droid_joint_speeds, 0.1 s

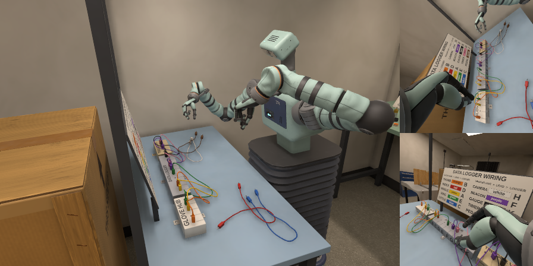R joints 22 44 17 123 110 -97 56, 440 -240 1059, 0 64 -77, 95 25 21, 14, tips 12 21 105, 13 58 106, 5 37 62. L joints 73 102 -32 128 135 -80 27, 381 241 1177, 10 7 -99, -66 75 -2, 0, tips 8 -40 102, 16 -40 105, 5 -36 58. Torso joints 248. Base. Camera 769 1018 1535, -26 -88 -40, -95 30 -5

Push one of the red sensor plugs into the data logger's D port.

[0.00, 0.00, 0.00, 0.00, 0.00, 0.00, 0.00, 0.83, 0.000, 0.000, 0.000, 0.000, 0.000, 0.000, 0.000, 0.000, 0.000, 0.00, 0.00, 0.00, 0.00, 0.00, 0.00, 0.00, 1.00, -0.008, -0.015, 0.001, 0.006, 0.010, 0.000, 0.000, 0.000, 0.000, 0.000, 0.000, 0.000, 0.00]
